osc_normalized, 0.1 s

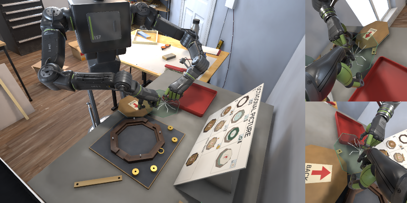R 476 88 60, 0 9 -100, 8 99 9, 26, tips 18 18 106, 16 75 108, 6 44 74, -10 41 66, -21 39 59. L 474 219 62, 2 -10 -99, -9 99 -10, 26, tips 18 -18 106, 16 -76 108, 6 -44 74, -10 -40 66, -22 -39 60. Base. Camera 1055 -198 632, -68 35 -64, 43 90 4

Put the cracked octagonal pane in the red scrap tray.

[-0.023, 0.128, -0.005, -0.004, 0.004, -0.017, 0.77, 0.000, 0.000, 0.000, 0.000, 0.000, 0.000, 0.000, 0.000, 0.000, 0.000, 0.000, 0.000, 0.000, 0.000, 0.000, -0.021, 0.130, -0.003, 0.008, -0.001, -0.017, 0.76, 0.000, 0.000, 0.000, 0.000, 0.000, 0.000, 0.000, 0.000, 0.000, 0.000, 0.000, 0.000, 0.000, 0.000, 0.000, 0.000, 0.000, 0.000]
